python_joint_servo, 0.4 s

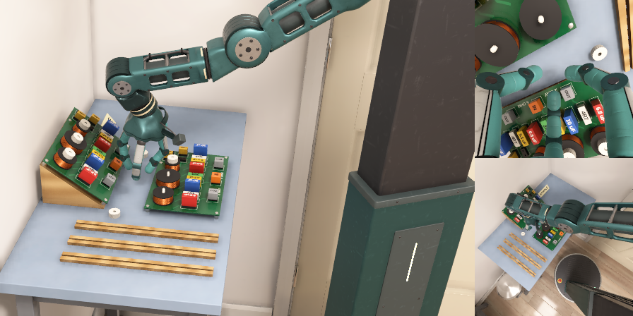R joints -75 48 30 -15 -107 -22, 238 471 80, 4 14 -99, -13 98 13, 33, tips 0 -25 152, 21 12 152, -22 12 153. Torso joints 822. Base. Camera -1089 795 949, 79 -33 -52, -35 -93 7
arm.servo_j([-1.301, 0.842, 0.524, -0.261, -1.873, -0.389])
arm.gripper.move(0.033)
arm.move_thumb(0.000, -0.025, 0.152)
arm.move_index(0.021, 0.012, 0.152)
arm.move_middle(-0.022, 0.012, 0.153)
torso.move(0.822)
base.move(0.000, 0.000, 0.000)

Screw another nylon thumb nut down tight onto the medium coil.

arm.servo_j([-1.418, 0.832, 0.519, -0.612, -1.643, -1.009])
arm.move_thumb(0.000, -0.024, 0.153)
arm.move_index(0.021, 0.013, 0.152)
arm.move_middle(-0.021, 0.013, 0.152)
